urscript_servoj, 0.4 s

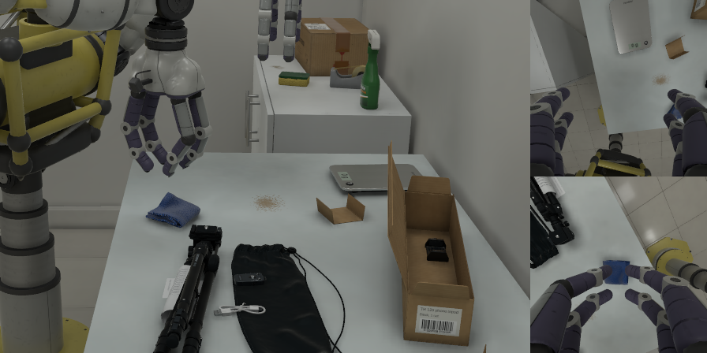R joints 143 36 -118 111 -52 83 67, 568 -227 139, -1 -1 -100, -100 7 1, 26, tips 29 -25 235, 29 26 235, -29 26 235, -29 -26 235. L joints 146 24 -114 83 -44 98 -21, 649 188 323, 0 0 -100, 30 -95 0, 202, tips 29 117 235, 29 -117 235, -29 -117 235, -29 117 235. Torso joints 333. Camera 1399 -1693 724, -36 87 -35, 92 39 3
servoj([2.4987, 0.6269, -2.0587, 1.9403, -0.9059, 1.4421, 1.1655]) # right
rq_move(223) # right
set_thumb([0.029, -0.025, 0.235]) # right
set_index([0.029, 0.026, 0.235]) # right
set_middle([-0.029, 0.026, 0.235]) # right
set_ring([-0.029, -0.026, 0.235]) # right
servoj([2.5490, 0.4210, -1.9982, 1.4451, -0.7668, 1.7045, -0.3674]) # left
rq_move(0) # left
set_thumb([0.029, 0.117, 0.235]) # left
set_index([0.029, -0.117, 0.235]) # left
set_middle([-0.029, -0.117, 0.235]) # left
set_ring([-0.029, 0.117, 0.235]) # left
set_torso([0.333])

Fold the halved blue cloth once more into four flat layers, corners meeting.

servoj([2.4791, 0.6077, -2.0780, 1.9636, -0.9270, 1.3866, 1.1872]) # right
rq_move(227) # right
set_thumb([0.029, -0.024, 0.235]) # right
set_index([0.029, 0.024, 0.235]) # right
set_middle([-0.029, 0.024, 0.235]) # right
set_ring([-0.029, -0.024, 0.235]) # right
